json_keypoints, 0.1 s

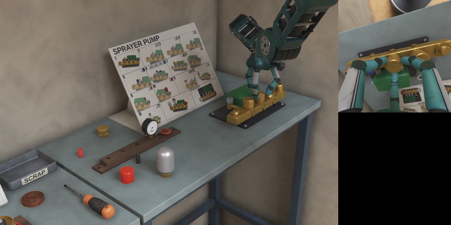R 459 -273 86, 0 0 -100, 64 76 0, 38, tips 0 -28 152, 23 13 152, -23 13 152. Base. Camera -405 896 707, 68 -59 -44, -67 -74 -3
{"arm": {"points": [458.8, -273.2, 206.1, 440.1, -294.6, 86.1, 477.2, -250.6, 86.2], "thumb": [0.0, -28.1, 151.7], "index": [22.6, 13.1, 151.8], "middle": [-23.3, 13.5, 151.8]}, "base": [0.0, 0.0, 0.000]}

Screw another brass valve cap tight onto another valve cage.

{"arm": {"points": [459.0, -273.1, 206.1, 451.9, -300.5, 86.0, 465.4, -244.8, 86.2], "thumb": [0.0, -27.1, 151.7], "index": [21.7, 13.0, 151.6], "middle": [-22.7, 13.5, 151.5]}}
